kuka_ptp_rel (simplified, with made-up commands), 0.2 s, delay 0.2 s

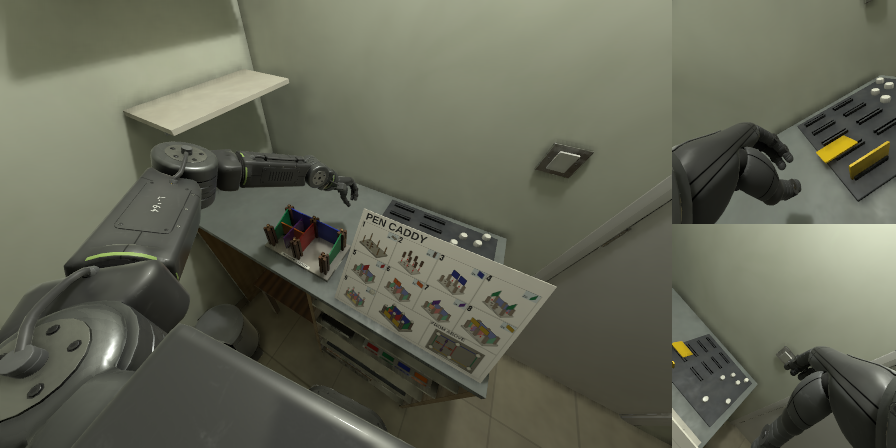R joints -22 135 45 93 111 -69 35, 526 -266 567, 0 0 -100, 100 0 0, 81, tips 13 -10 103, 18 89 104, 3 90 105, -11 90 102, -24 88 86. L joints 85 42 -111 73 93 -22 28, 657 200 161, 1 -31 -95, -98 17 -6, 20, tips 13 -23 105, 20 -56 105, 5 -55 106, -8 -34 55, -18 -33 50. Torso joints 930. Base. Head 23 49. Camera 127 30 677, 61 26 -75, 39 -92 0

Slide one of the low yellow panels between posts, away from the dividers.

L: PTP_REL {A1 -3.91, A2 -3.37, A3 2.59, A4 -1.60, A5 1.94, A6 2.22, A7 0.32}
L: GRIP(20.1)
